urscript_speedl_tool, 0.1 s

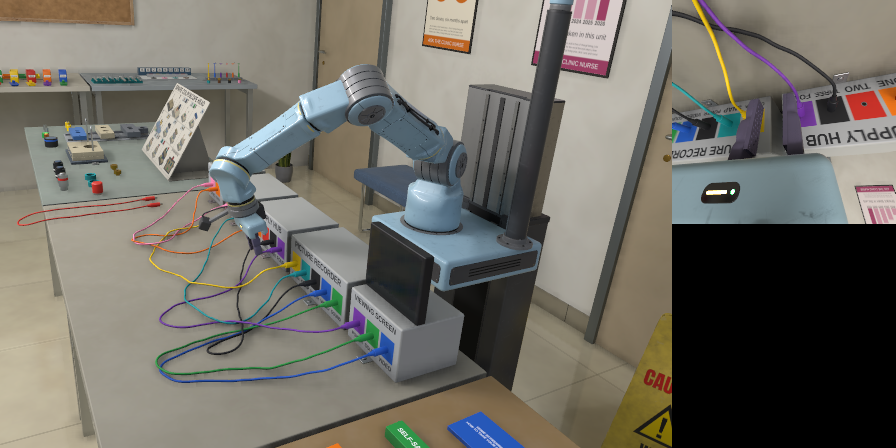R -155 551 1228, 23 97 12, -47 0 88, 24. Base. Camera 630, 2 37 93, 100 -7 0

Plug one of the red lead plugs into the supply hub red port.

speedl(in_tool([0.000, 0.000, 0.000, 0.00, 0.00, 0.00]), a=5)
rq_move(169)
set_base([0.000, -0.025, 0.00])
